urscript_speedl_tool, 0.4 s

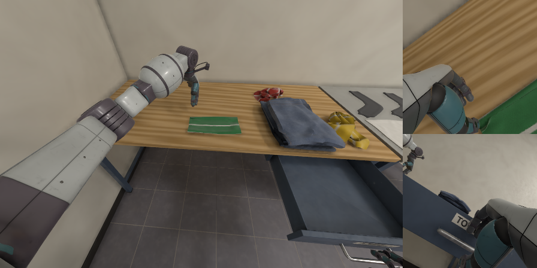R 581 619 5, 7 58 81, 5 -82 57, 50, tips 22 23 153, 30 93 155, 5 93 155. L -45 440 706, -3 90 -43, -8 -43 -90, 38, tips 21 -29 153, 30 -87 154, 6 -87 154. Base. Head 5 45. Camera 1327, 0 71 71, 100 0 0

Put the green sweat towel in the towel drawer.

speedl(in_tool([-0.029, 0.051, -0.124, 0.23, -0.07, 0.09]), a=5) # right
rq_move(147) # right
set_thumb([0.000, 0.000, 0.000]) # right
set_index([0.000, 0.000, 0.000]) # right
set_middle([0.000, 0.000, 0.000]) # right
speedl(in_tool([0.003, -0.001, 0.000, 0.00, -0.02, -0.01]), a=5) # left
rq_move(149) # left
set_thumb([0.000, 0.004, 0.000]) # left
set_index([0.000, -0.005, 0.000]) # left
set_middle([0.000, -0.005, 0.000]) # left
set_base([0.000, 0.000, 0.000])
set_head([0.00, 0.00])
